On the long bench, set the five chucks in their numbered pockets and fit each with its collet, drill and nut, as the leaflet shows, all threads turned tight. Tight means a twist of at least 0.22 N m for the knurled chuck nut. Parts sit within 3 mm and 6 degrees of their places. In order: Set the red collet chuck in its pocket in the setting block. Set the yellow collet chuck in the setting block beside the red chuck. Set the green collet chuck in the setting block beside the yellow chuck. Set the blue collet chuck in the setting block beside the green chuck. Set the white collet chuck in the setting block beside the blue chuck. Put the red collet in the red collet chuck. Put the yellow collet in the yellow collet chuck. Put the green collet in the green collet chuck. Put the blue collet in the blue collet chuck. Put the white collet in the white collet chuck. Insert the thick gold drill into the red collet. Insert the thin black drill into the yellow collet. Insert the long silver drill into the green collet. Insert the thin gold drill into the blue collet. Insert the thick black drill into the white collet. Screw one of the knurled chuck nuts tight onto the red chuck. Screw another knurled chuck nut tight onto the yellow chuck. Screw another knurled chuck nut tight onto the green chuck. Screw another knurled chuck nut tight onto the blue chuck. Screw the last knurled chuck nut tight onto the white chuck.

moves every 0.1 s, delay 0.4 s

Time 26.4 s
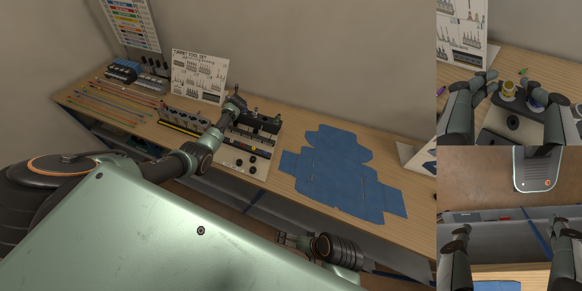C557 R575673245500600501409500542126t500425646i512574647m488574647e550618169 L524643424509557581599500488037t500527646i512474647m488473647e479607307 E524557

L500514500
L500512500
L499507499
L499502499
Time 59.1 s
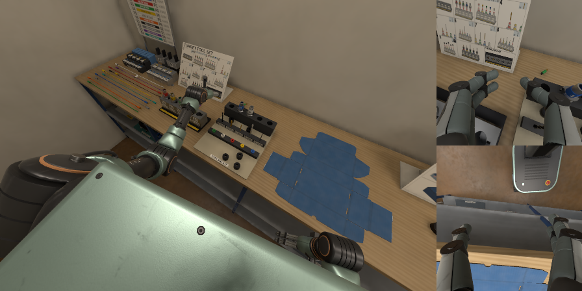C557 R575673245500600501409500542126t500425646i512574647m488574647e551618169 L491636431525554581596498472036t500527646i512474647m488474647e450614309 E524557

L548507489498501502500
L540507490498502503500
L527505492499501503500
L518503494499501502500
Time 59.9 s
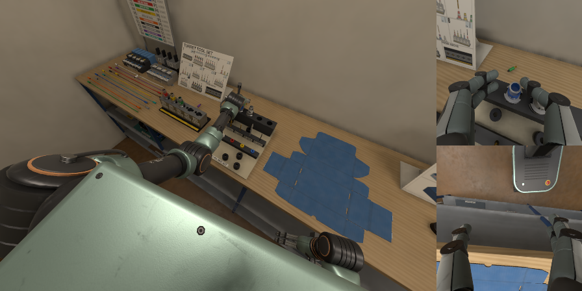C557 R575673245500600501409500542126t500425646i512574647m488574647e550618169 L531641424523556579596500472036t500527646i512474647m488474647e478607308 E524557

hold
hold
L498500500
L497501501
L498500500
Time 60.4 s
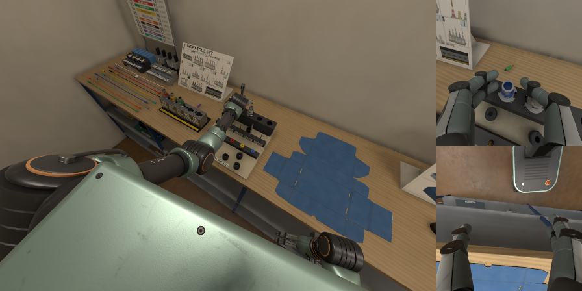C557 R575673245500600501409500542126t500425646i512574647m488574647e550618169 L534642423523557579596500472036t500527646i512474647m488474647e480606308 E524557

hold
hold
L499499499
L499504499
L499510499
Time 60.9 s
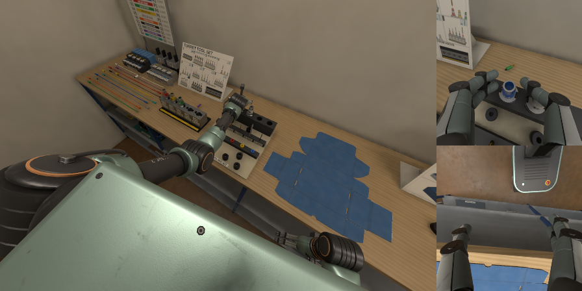C557 R575673245500600501409500542126t500425646i512574647m488574647e550618169 L533642423523557579596500472036t500527646i512474647m488474647e480606308 E524557

L499514499
L499515498
L500511499
L500507499
hold
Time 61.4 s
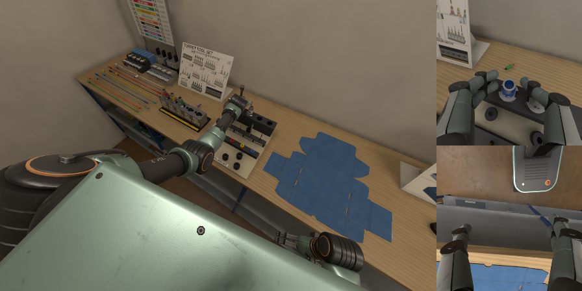C557 R575673245500600501409500542126t500425646i512574647m488574647e550618169 L533644423523557579596500472036t500527646i512474647m488474647e480606308 E524557

hold
hold
hold
L499499499
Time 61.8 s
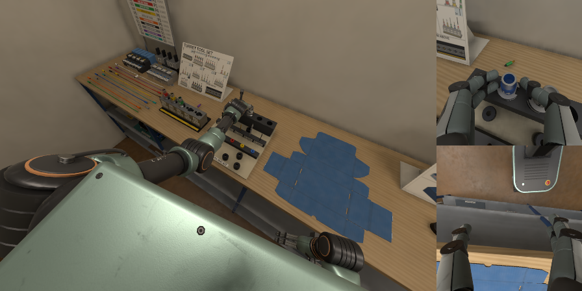C557 R575673245500600501409500542126t500425646i512574647m488574647e550618169 L534650423523557579596500472036t500527646i512474647m488474647e480605309 E524557

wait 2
Lt500495500i500505500m500506500
hold
Lt500495500i500505500m500506500
Lt500495500i500505500m500506500
Lt500495500i500505500m500501500
Lt500495500i500505500
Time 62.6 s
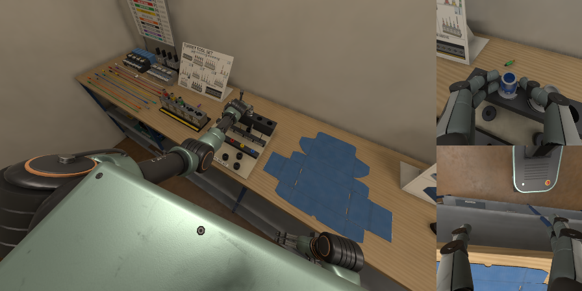C557 R575673245500600501409500542126t500425646i512574647m488574647e550618169 L533650423523557579596500472031t500525646i512476647m488476647e480605309 E524557

Lt500500499i500505500m500500499
Lt500496498i500503499m500506498
Lt500489496i500508497m500511497
Lt500483494i500512495m500515496
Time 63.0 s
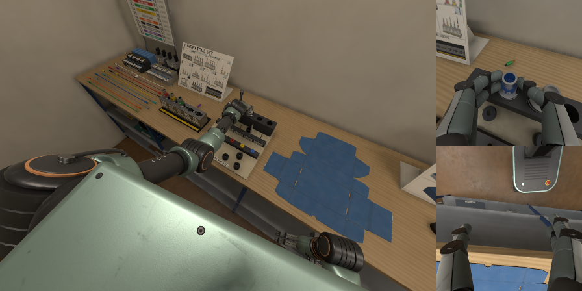C557 R575673245500600501409500542126t500425646i512574647m488574647e550618169 L533650423523557579596500472022t500520646i512482647m488479647e480605309 E524557

L499495499t500482493i500513495m500515495
L499488498
L499476499
L500462499
L499458498
L499462498
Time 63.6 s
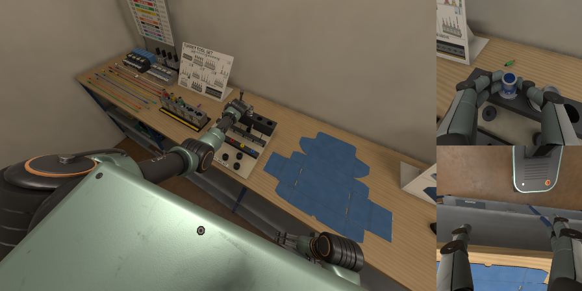C557 R575673245500600501409500542126t500425646i512574647m488574647e550618169 L533650423523558579596500472019t500518645i512483647m488480647e480605309 E524557

L498472499
L496478499
L490487499
L482492499
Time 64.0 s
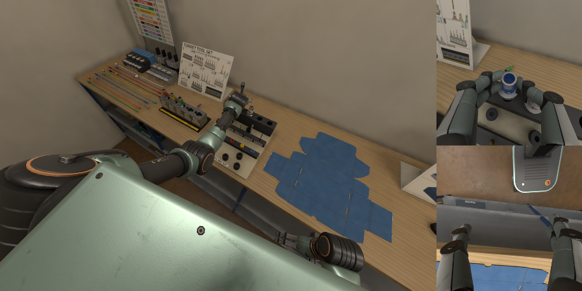C557 R575673245500600501409500542126t500425646i512574647m488574647e550618169 L533638422523557579596500472018t500518645i512483646m488481647e480606307 E524557

L471495499
L459495499
L450496499
L447496499
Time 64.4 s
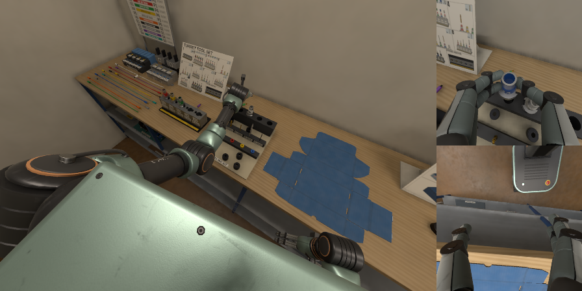C557 R575673245500600501409500542126t500425646i512574647m488574647e550618169 L532630423523557579596500472018t500518645i512483646m488481647e480606307 E524557

L446496499
L446496499
L446496499
L447496498
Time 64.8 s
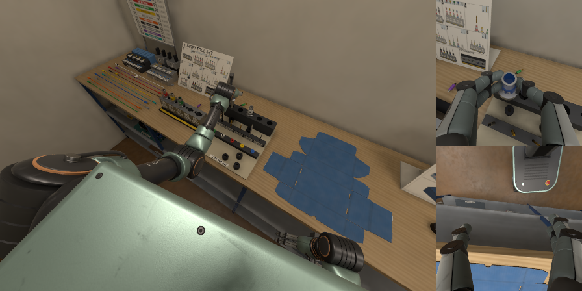C557 R575673245500600501409500542126t500425646i512574647m488574647e550618169 L516628423523557579596500472018t500518645i512484646m488481647e469612306 E524557

L446495498
L446495499
L448495499
L449496498
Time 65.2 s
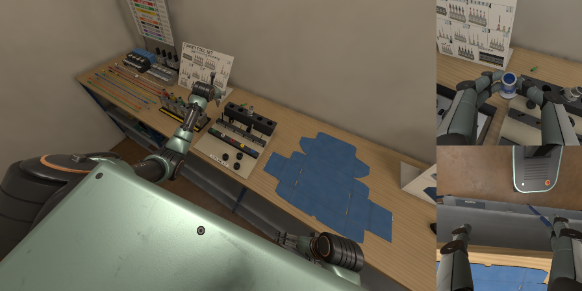C557 R575673245500600501409500542126t500425646i512574647m488574647e551618169 L494628423523557579596500472018t500518645i512484646m488481647e451616306 E524557

L455496498
L462496498
L473496498
L483497498
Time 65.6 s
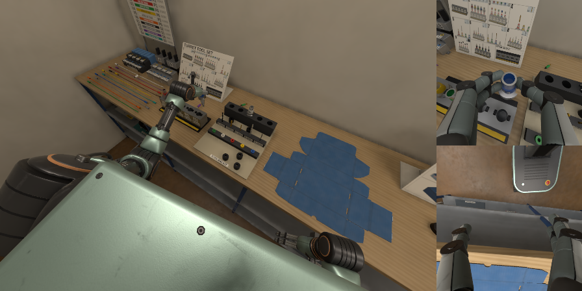C557 R575673245500600501409500542126t500425646i512574647m488574647e551618169 L472627423523557579596500472018t500518645i512484646m488480647e430615305 E524557

L492497499
hold
hold
hold
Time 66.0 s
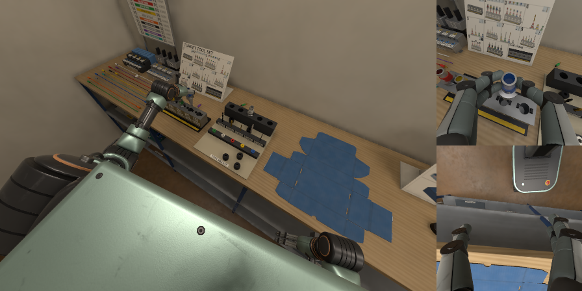C557 R575673245500600501409500542126t500425646i512574647m488574647e551618169 L456626423523557579596500472018t500518645i512484646m488480647e415610304 E524557

L500497497
hold
L501499497498500501500
L502503497497500501500
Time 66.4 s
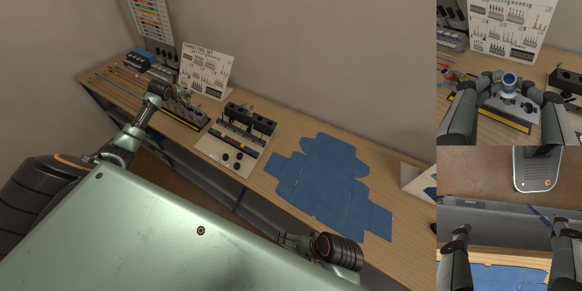C557 R575673245500600501409500542126t500425646i512574647m488574647e551618169 L453626423523557579596500472018t500518645i512484646m488480647e412609304 E524557

L502514498497500501500
L501526498498500501500
L501529497
L500527497
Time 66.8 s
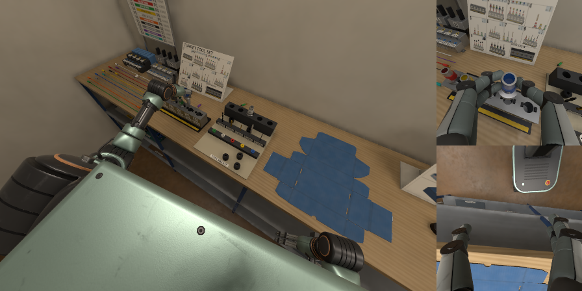C557 R575673245500600501409500542126t500425646i512574647m488574647e551618169 L453627423523558578596500472018t500518645i512484646m488480647e413609304 E524557

L500522498
L500517498
L501510498
L501505498
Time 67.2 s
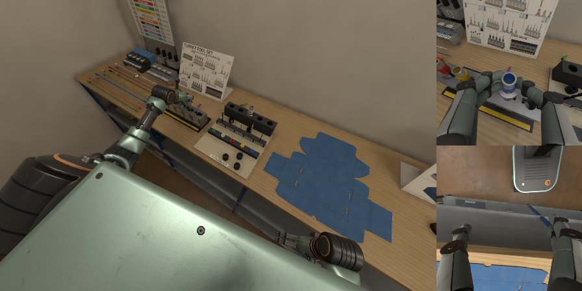C557 R575673245500600501409500542126t500425646i512574647m488574647e551618169 L454637423522561576596500472018t500518645i512484646m488481647e416611303 E524557

hold
L500498498
hold
hold
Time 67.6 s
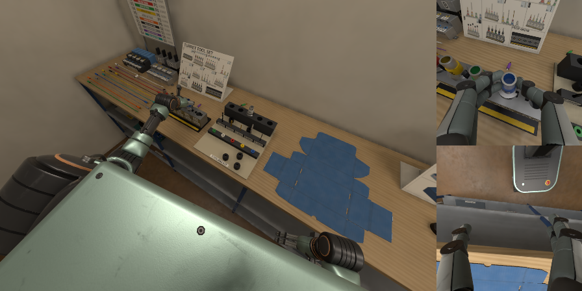C557 R575673245500600501409500542126t500425646i512574647m488574647e551618169 L454645423522561576596500472018t500518645i512484646m488481647e418613302 E524557

hold
hold
hold
hold
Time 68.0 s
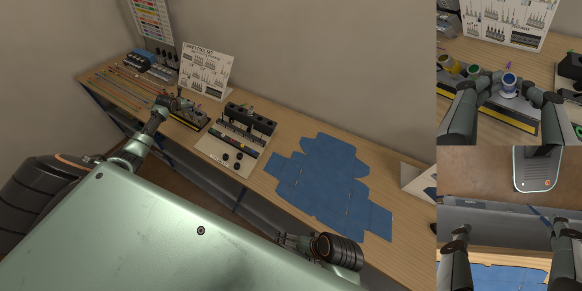C557 R575673245500600501409500542126t500425646i512574647m488574647e551618169 L454646423522561576596500472018t500518645i512484646m488480647e419613301 E524557

hold
L501496497
L502496497
hold
L501497498
hold
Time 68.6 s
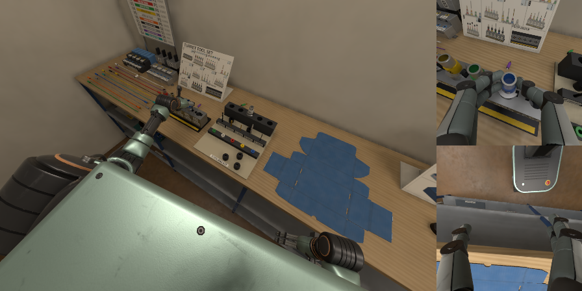C557 R575673245500600501409500542126t500425646i512574647m488574647e551618169 L454646423522561576596500472018t500518645i512484646m488480647e419613301 E524557

hold
Lt500484494i500513495
L500498499499501501500
L499499499
L499499499
L500499499500501501500
L500500498
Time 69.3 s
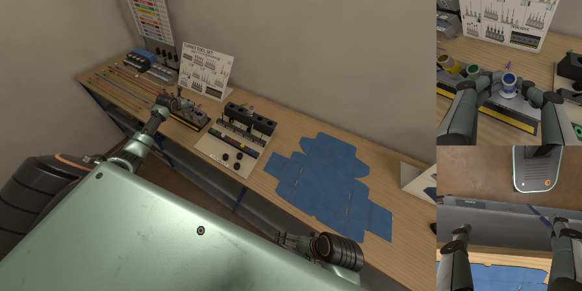C557 R575673245500600501409500542126t500425646i512574647m488574647e551618169 L454646422522561576596500472018t500518645i512484646m488481647e419614301 E524557

L500500498
L500501498
L501501498
L501503498
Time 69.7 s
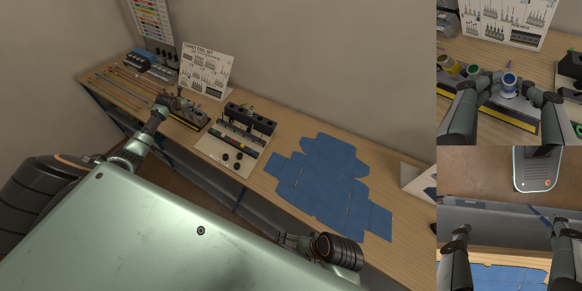C557 R575673245500600501409500542126t500425646i512574647m488574647e551618169 L454646423522562575595501470018t500518645i512484646m488481647e419613302 E524557

hold
hold
hold
L500498498t500490496i500508497m500509497
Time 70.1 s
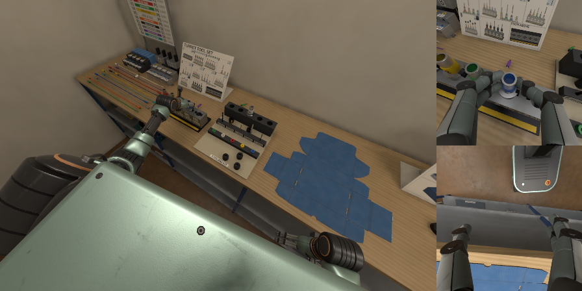C557 R575673245500600501409500542126t500425646i512574647m488574647e551618169 L454648423523563575595501470018t500518645i512484646m488481647e419613302 E524557

Lt500498500i500501500m500502500
Lt500501500i500499500m500499500
Lt500502500i500498500m500498500
Lt500503499i500497499m500497499
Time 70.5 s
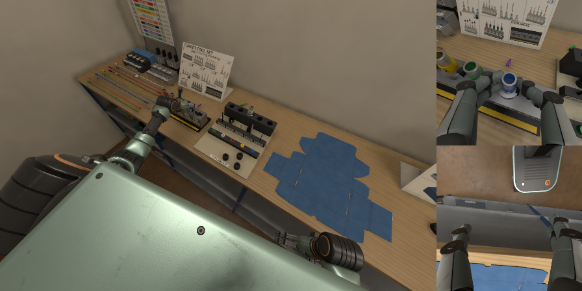C557 R575673245500600501409500542126t500425646i512574647m488574647e551618169 L454649423523563575595501470018t500518645i512484646m488481647e420614302 E524557

Lt500506499i500494499m500494499
Lt500507500i500492500m500494500
Li500494500m500497500
hold
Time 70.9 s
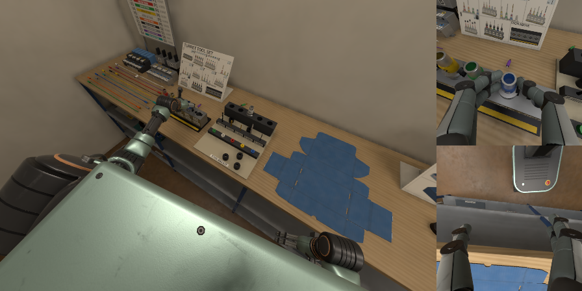C557 R575673245500600501409500542126t500425646i512574647m488574647e551618169 L454649423523562575595501470023t500520646i512481647m488478647e420614302 E524557

Li500499500
L500497499
L500489499
L500482499
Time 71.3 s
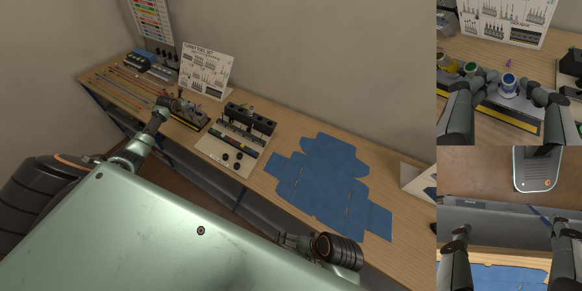C557 R575673245500600501409500542126t500425646i512574647m488574647e551618169 L454649423523562575595501470036t500527645i512474646m488473647e420614302 E524557

L500478499
L501480498
L502486499
L505492499
L510496499500499499500
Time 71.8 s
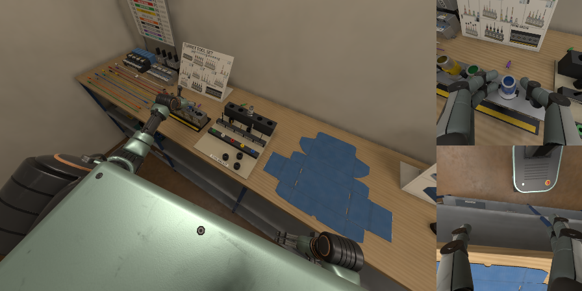C557 R575673245500600501409500542126t500425646i512574647m488574647e551618169 L454645423523562575595502470037t500527646i512474646m488473647e419613303 E524557

L520497498501498499500
L534498497501497500500
L547498497501495500500
L555499496502495500500
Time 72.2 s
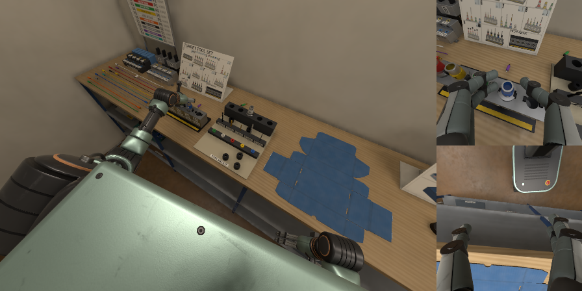C557 R575673245500600501409500542126t500425646i512574647m488574647e551618169 L455640423523562575595501470037t500527646i512474646m488473647e418612304 E524557

L557499496502495500500
L557499496502494499500
L555498497502494499500
L556499496502495499500
